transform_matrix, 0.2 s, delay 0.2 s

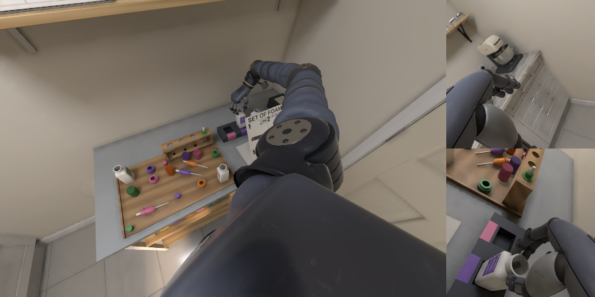R 395 -635 144, -13 -3 -99, 54 83 -10, 26, tips 15 25 124, 24 65 126, 6 66 125, -10 43 56, -22 42 51. L 429 419 386, 32 11 -94, -88 -32 -34, 96, tips 15 12 123, 21 -106 124, 4 -106 125, -13 -107 122, -28 -104 102. Base. Head -54 55. Camera 93 -58 703, 34 -46 -82, -81 -59 0
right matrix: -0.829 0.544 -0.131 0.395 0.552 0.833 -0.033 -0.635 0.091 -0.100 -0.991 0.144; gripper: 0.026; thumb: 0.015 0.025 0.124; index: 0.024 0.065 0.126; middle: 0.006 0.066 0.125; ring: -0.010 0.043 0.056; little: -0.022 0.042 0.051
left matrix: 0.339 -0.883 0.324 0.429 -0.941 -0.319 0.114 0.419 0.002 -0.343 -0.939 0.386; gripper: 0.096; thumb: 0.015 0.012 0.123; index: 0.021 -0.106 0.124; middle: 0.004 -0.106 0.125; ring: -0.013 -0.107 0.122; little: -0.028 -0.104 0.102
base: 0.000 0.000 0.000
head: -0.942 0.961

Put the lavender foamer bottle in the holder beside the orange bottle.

right matrix: -0.831 0.546 -0.104 0.392 0.552 0.833 -0.032 -0.635 0.069 -0.084 -0.994 0.138; gripper: 0.011; thumb: 0.016 0.037 0.121; index: 0.023 0.060 0.124; middle: 0.006 0.060 0.123; ring: -0.010 0.042 0.056; little: -0.021 0.041 0.052
head: -0.941 0.961
